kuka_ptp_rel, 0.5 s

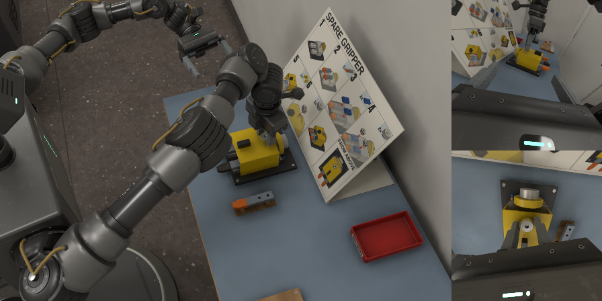R joints 112 -11 -126 49 -73 42 -41, 636 -38 93, 0 0 -100, 17 -98 0, 32. L joints 63 49 -55 77 -49 50 -130, 612 224 121, 10 -99 -12, -99 -10 5, 110. Torso joints 636. Base. Camera 263 -701 1190, 20 51 -84, 90 -43 -5

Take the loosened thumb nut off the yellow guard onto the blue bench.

R: PTP_REL {A1 -0.05, A2 0.14, A3 0.36, A4 0.23, A5 0.02, A6 -0.38, A7 63.40}
